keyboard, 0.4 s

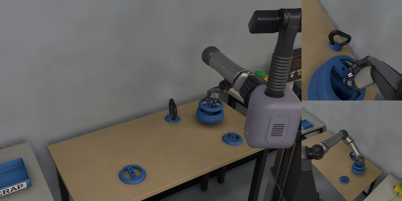R 348 1002 1675, -9 99 -10, -75 -1 66, 18, tips 12 25 104, 17 55 105, 3 55 105, -10 55 102. Base. Camera 1899, 0 51 86, 100 -1 0

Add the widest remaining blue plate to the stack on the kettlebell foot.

> d1 f18 x15
